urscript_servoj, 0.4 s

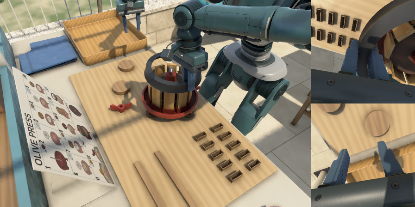R joints 112 73 -109 116 -83 89 -37, 391 -331 221, 0 0 -100, 98 -18 0, 47. L joints 113 30 -108 106 -75 88 71, 422 126 244, 0 15 -99, 0 -99 -15, 16. Torso joints 422. Base. Camera 768 524 694, -35 -61 -71, -86 51 -1
servoj([1.9596, 1.2661, -1.9100, 2.0277, -1.4530, 1.5479, -0.6536]) # right
rq_move(146) # right
servoj([1.9679, 0.5270, -1.8800, 1.8519, -1.3167, 1.5311, 1.2447]) # left
rq_move(217) # left
set_torso([0.422])
set_base([0.000, 0.000, 0.0000])

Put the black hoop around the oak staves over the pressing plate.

servoj([1.9614, 1.2675, -1.9088, 2.0289, -1.4520, 1.5492, -0.6533]) # right
servoj([1.9144, 0.4220, -1.8784, 1.8834, -1.3322, 1.4255, 1.3805]) # left
rq_move(255) # left
